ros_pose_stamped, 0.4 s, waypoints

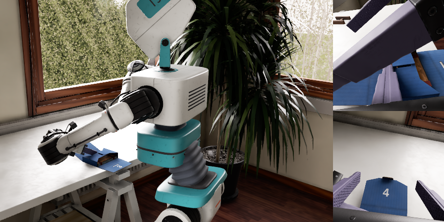R 513 -68 110, 85 -14 -51, -17 -99 0, 128. L 457 -48 30, -14 -84 -52, -99 17 -1, 0. Base. Camera -539 1219 695, 42 -86 -28, -89 -45 2
right_pose: {position: {x: 0.5133, y: -0.0675, z: 0.1099}, orientation: {x: 0.865, y: -0.074, z: 0.495, w: 0.041}}
right_gripper: {position: 0.1275}
left_pose: {position: {x: 0.4566, y: -0.0476, z: 0.0299}, orientation: {x: 0.562, y: -0.668, z: 0.316, w: 0.371}}
left_gripper: {position: 0.0000}
base: {forward: 0.0000, left: 0.0000, turn_left: 0.000}

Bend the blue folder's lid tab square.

right_pose: {position: {x: 0.4400, y: -0.0550, z: 0.1161}, orientation: {x: 0.933, y: -0.079, z: 0.351, w: 0.029}}
right_gripper: {position: 0.1280}
left_pose: {position: {x: 0.4549, y: -0.0455, z: 0.0190}, orientation: {x: 0.568, y: -0.673, z: 0.305, w: 0.362}}
base: {forward: -0.0005, left: -0.0001, turn_left: 0.000}
